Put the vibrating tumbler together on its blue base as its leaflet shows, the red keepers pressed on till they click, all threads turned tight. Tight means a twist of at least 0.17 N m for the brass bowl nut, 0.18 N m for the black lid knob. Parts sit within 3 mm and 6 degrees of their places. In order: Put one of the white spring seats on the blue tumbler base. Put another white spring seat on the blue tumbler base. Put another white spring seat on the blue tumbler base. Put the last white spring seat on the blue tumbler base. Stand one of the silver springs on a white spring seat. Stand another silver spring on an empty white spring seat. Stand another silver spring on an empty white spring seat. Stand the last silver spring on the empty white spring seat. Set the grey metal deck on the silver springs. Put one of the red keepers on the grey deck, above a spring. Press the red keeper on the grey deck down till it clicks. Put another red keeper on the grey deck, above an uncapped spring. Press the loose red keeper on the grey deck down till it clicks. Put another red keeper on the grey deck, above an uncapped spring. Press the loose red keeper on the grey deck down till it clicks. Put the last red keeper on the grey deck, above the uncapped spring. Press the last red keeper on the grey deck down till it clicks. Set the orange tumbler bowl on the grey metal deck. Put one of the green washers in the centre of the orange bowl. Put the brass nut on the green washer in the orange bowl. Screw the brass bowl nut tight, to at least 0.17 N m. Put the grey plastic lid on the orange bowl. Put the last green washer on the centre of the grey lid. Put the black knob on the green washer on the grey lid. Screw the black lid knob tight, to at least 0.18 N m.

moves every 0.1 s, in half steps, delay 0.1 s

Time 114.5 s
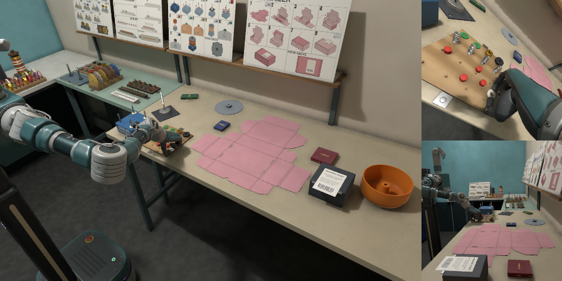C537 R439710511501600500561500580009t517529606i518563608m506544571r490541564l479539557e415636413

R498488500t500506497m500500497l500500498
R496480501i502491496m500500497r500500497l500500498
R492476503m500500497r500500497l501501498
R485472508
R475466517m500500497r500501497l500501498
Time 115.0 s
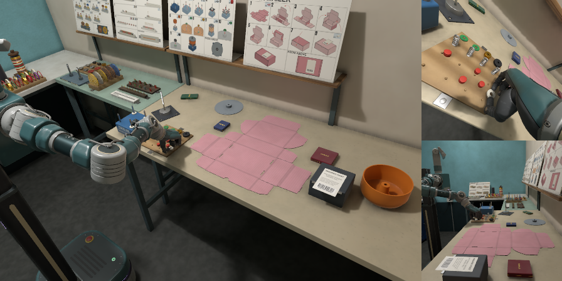C537 R438706512501600500561500580009t518530607i518563608m506544567r490541560l479540554e415635412

R464454525500492500500
R455444532500478500500
R448436535498462500500m500501498r499501498l500501499
R442430540498444500500
R435430545500428500500
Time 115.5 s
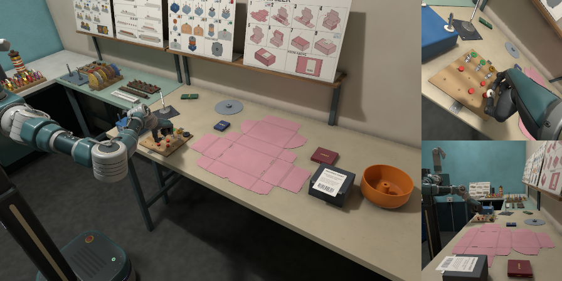C537 R428693519501600499544500590009t518530607i518563608m506545564r490542557l479541552e416635415

R428438550500418500500
R423454555500414500500e523512562
R419474559498410502500e525524574
R416488560500410500500e523532592
R414498560500410500500e519536606
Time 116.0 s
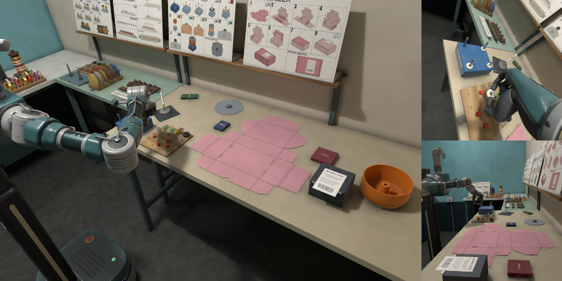C537 R409681533501600499471501596009t518530607i518563608m506545563r490542556l478541551e422640432

R414498560500412500500
R414498562500414500500
R412500562500422500500
R414500560500432500500
R421500555500448500500
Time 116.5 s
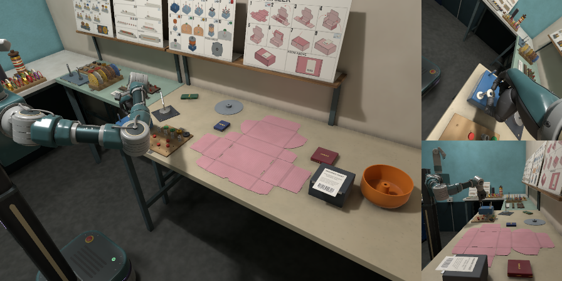C537 R387681549500600500413500550009t518530607i518563608m506545563r490542556l478541551e422648465

R430500548500466500500
R442500538500484500500
R457498530e488496541
R471498518
hold
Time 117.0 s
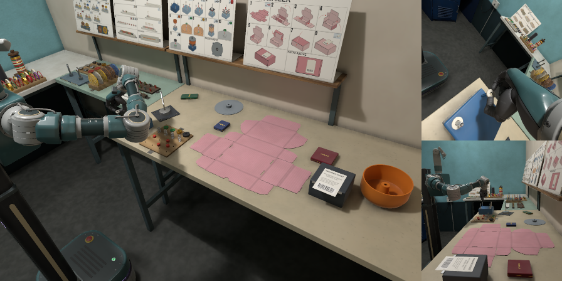C537 R372681560500600500405500530009t518530607i518563608m506545563r490542556l478541551e418648480

R494500501500500500500
hold
hold
R498508500
R500516498
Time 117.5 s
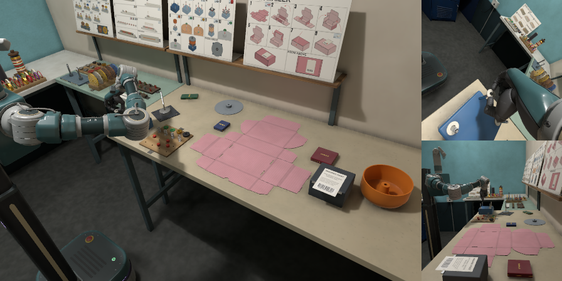C537 R371681560500600500405500530009t518530607i518563608m506545563r490542556l478541551e418649480

R500518498t501506497r500501499l500501499
R498514498
R498512500
R498512500
R498512500
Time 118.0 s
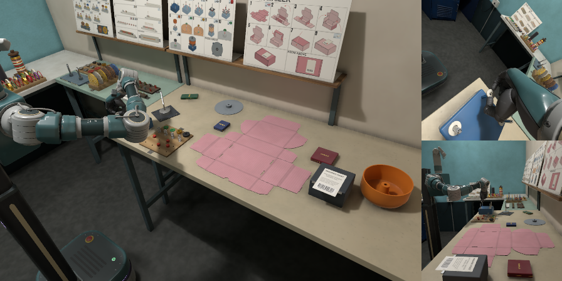C537 R372685560500600500405500530009t519530607i518562608m506545563r490543555l478542551e417651480

R496512499
R496514499
R498522500
R498526500
R498528500
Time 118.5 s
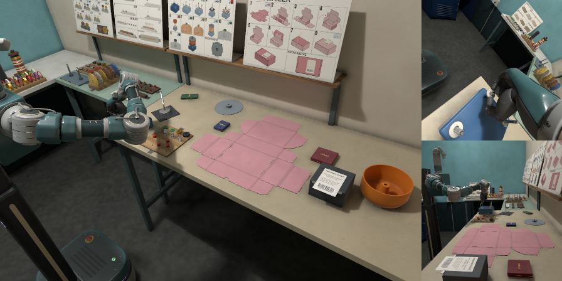C537 R372690560500600500405500530009t519530607i518562608m506545563r490543555l478542551e417653479

R498528498
R498524500
R498518500
R498514500
R498508500
